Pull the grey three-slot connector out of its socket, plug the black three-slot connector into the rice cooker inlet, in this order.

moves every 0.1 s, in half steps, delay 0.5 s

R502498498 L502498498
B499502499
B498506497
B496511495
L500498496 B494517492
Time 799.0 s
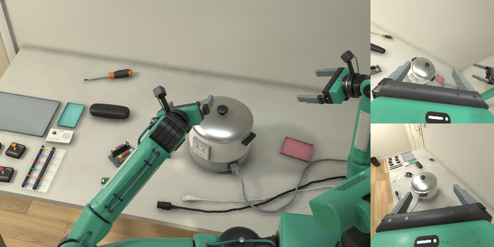C548 R593775535432552552557491582110e637835482 L506763507529537588592463486110e436793402

B491523489
B489529487
B487534485
B486539482
B484545479
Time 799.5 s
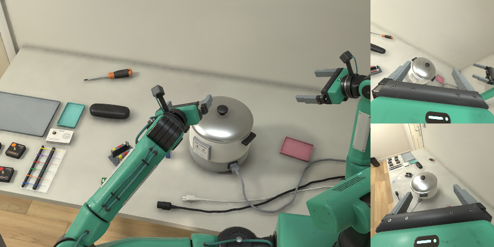C548 R592775535433552553557491581110e636835481 L504763507529537588592463485110e434792402

B483549477
B481553475
B479558474
R502498496 B478561472
B478564470
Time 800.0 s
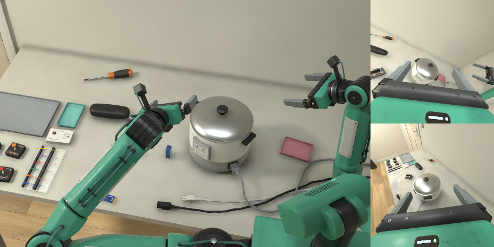C548 R583775531435552556561491579110e624835475 L495763508534537587591463481110e419793407

B477567469
B476569469
B475570468
B475572467
B475573466
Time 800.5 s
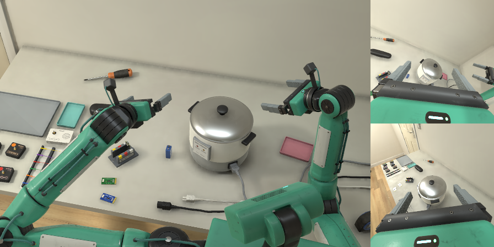C548 R566775525441552562569491572110e603835466 L476763510542537583588463471110e393793416

B475573466
B474573466
B475572467
B475571468
B476568469
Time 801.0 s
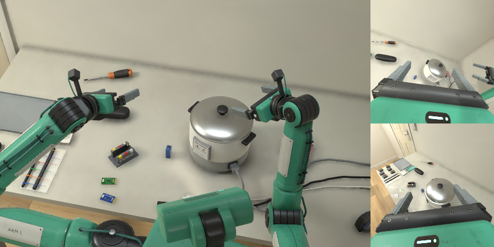C548 R545775520449552569577491563110e575835457 L454763516552537577584463461110e361793433

B477566469
B478564470
B479560472
B480556474
B481553476
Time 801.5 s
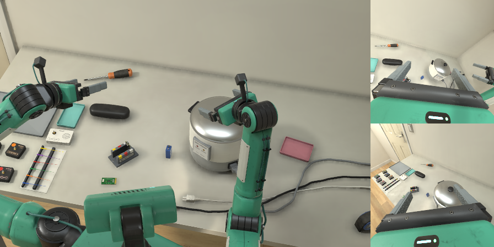C548 R523775518458552574584491554110e546835451 L432763525561537570579463452110e330792453

B482549478
B484543480
B486539482
B488534484
B490528487
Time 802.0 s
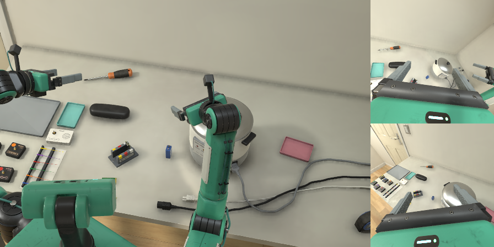C548 R504775518466552578589491545110e520835449 L415763534568537564574463444110e305793474

B492522490
B494516493
B496511495
hold
hold
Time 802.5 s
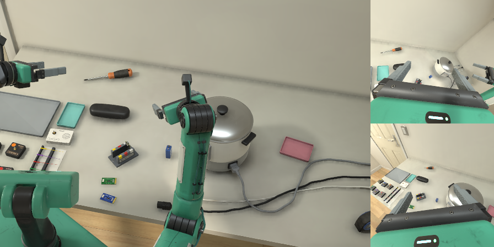C548 R492775519471552580592491539110e502835449 L404763541572537559570463439110e289793490

hold
hold
hold
R516516495e533514481 L517510485502508504500
R535538491498500500500e567528460 L539524469505518508500
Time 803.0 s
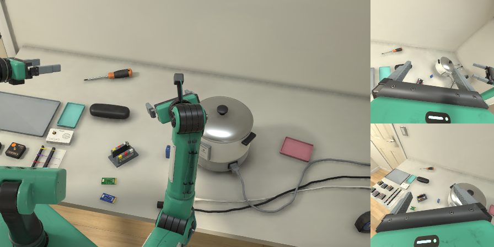C548 R488775519473552581593491537110e496835450 L400763544573537558569463437110e284793495

R559560487496500500500e572542448 L564538452507526511500
R567572486496500502500e550548448 L574544446509530513500
R569578486496498502500 L573548442509534515500
R569578486496498500500 L571550442507534515500
R569578484494500501500 L571550442507534513500
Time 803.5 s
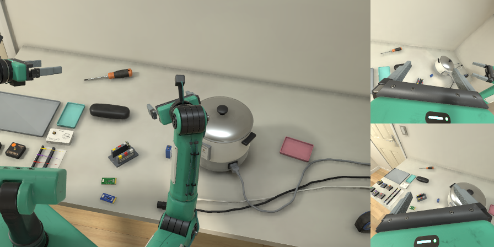C548 R490777519473552581592491537110e498836449 L402765542574538555567464435110e284792495

R571578486494500501500 L575552441509536513500
R571578486496500500500 L575550441509534515500
R571578486496500500500 L573550440509534515500
R573580484494500501500 L573550440509534515500
R571578484 L571552442509534515500
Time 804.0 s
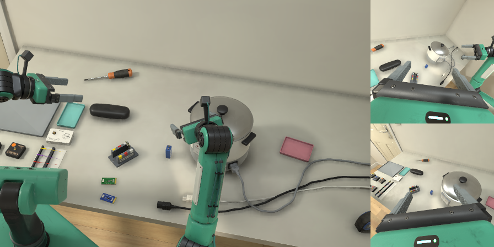C548 R508797516472555579592493538110e510848436 L421778529582544536550477416110e291793505

R571578486496500500500 L571554442507534515500e587518561
R571578486496500500500 L571560442507534513500
R571578486494500501500 L568568446507532513500
R567580488494500501494 L562578451507528511491
R564584495 L555584459507522509500
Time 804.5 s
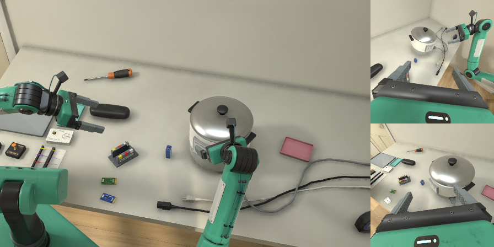C548 R526818513471558576592496538110e514859424 L440791514583553515523490403110e309797522

R556586501496500500467 L545592466505518508482
R536586517494500501500 L536598475504514506500
R513580533496500500477 L529602482502508504491
R495562539498500498500 L523604488
R489544533e493504511 L517606492500502500491
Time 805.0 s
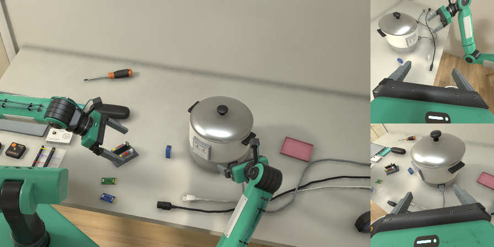C548 R544839511470562573592498539104e518864414 L458810501578563496496498400101e332803535

R492520519 L516606495e503550490
L516606497500500500491e503546490
L516600495e507548487
L514596495500498500496
L510578495
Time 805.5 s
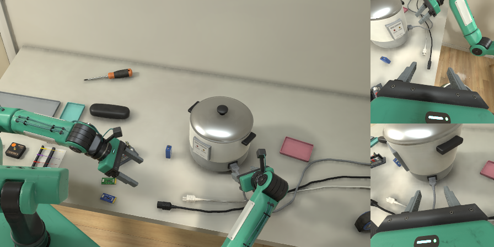C548 R550859517470564571592500540060e517866412 L467836497575566491488500401073e342816537

L506552497502500500500
L504526496
hold
hold
hold
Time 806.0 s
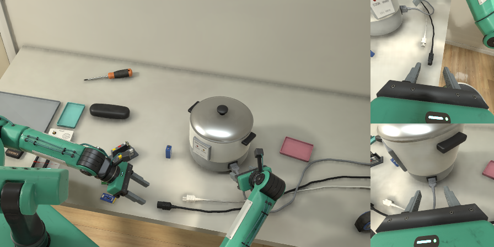C548 R549861519470564571592499539060e517867412 L471863496575566491488500401059e343829534

hold
hold
R500496496 L500496498
hold
L500496498
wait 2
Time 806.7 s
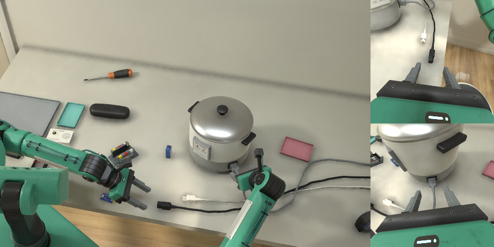C548 R549861519470564571592499539060e517867412 L472868496575566491488500401059e343833532

R493510513498500500495
R488520527498500500489
R485526535
R485528535500500502496
R485526533
R488522527
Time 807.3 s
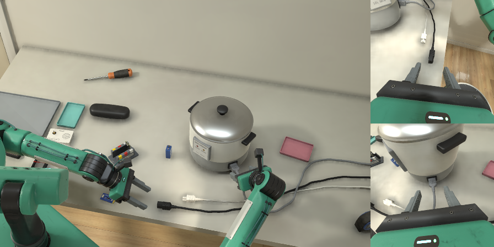C548 R549861519470564571592499539060e517867412 L472868496575566491488500401059e343833533

R493512515
hold
hold
R500498496500500500460
R500498498500500500460
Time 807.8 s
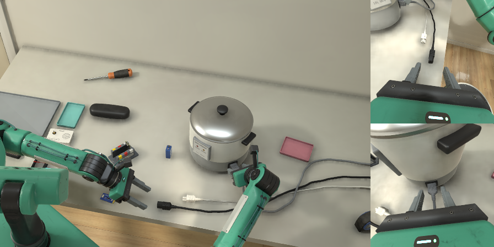C548 R546868527469564570592501540045e514865417 L472868496575566491488500401059e343833533

R500498498500500500468
hold
hold
hold
R503498488
